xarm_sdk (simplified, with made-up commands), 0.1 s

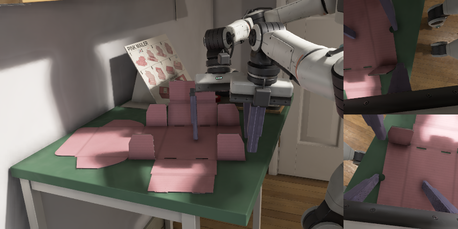R 448 -3 819, -2 33 -94, 100 -1 -3, 126. L 379 119 841, 9 -10 -99, -100 2 -9, 0. Camera 481 904 1200, 10 -94 -33, -99 -9 -5
right.set_servo_cartesian([447.8, -2.9, 819.4, -178.5, -19.3, 89.1])
right.set_gripper_position(840)
left.set_servo_cartesian([379.5, 118.7, 840.5, -174.9, -5.9, -91.6])
left.set_gripper_position(0)

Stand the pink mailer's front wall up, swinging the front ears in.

right.set_servo_cartesian([447.2, -4.0, 808.8, -176.1, -19.0, 88.6])
right.set_gripper_position(850)
left.set_servo_cartesian([391.4, 119.8, 851.5, -175.0, -5.9, -91.6])
left.set_gripper_position(2)
